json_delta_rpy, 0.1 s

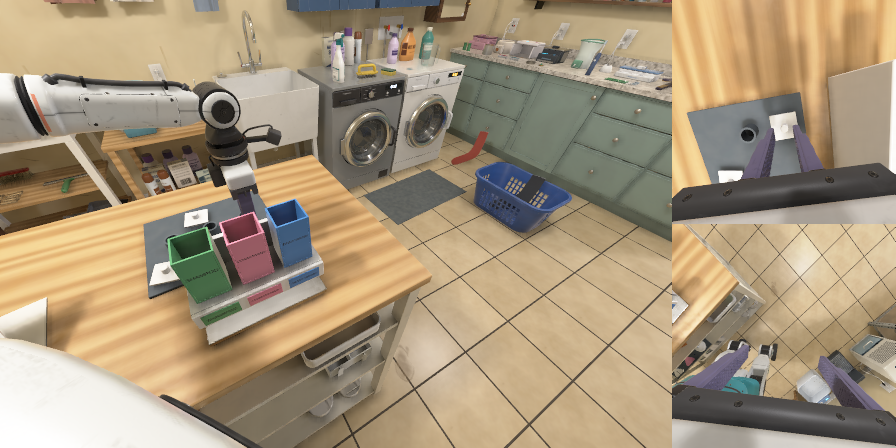R 359 -256 323, 0 0 -100, 0 -100 0, 128. L 473 380 63, 0 0 -100, -62 -78 0, 33. Head 23 43. Camera 146 32 468, 67 28 -68, 39 -92 0

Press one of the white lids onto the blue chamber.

{"left": {"position": {"x": -0.3, "y": 0.2, "z": -9.4}}}
